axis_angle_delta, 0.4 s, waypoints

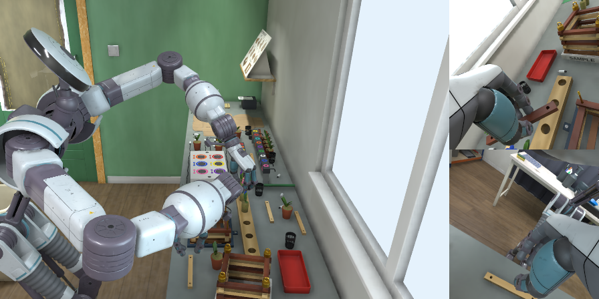R 557 -258 133, 0 0 -100, -100 0 0, 27, tips 21 34 153, 34 82 155, 9 81 154. L 757 45 197, 1 1 -100, -75 66 -1, 10, tips 21 -41 153, 34 -71 155, 8 -72 154. Base. Camera 594 -1276 976, 6 90 -42, 100 -5 3

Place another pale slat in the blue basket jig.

right position: 0.1 0.0 0.0; rotation: -0.26 0.30 -0.92 0.5; gripper: 2.7; thumb: 0.0 0.0 0.0; index: 0.0 0.1 0.0; middle: 0.0 0.1 0.0
left position: -7.7 1.1 -0.2; rotation: -0.01 0.03 -1.00 27.2; gripper: 0.0; thumb: 0.3 -2.3 -0.8; index: -0.2 1.2 -0.4; middle: 0.0 1.0 -0.5
base: 0.0 0.0 0.0
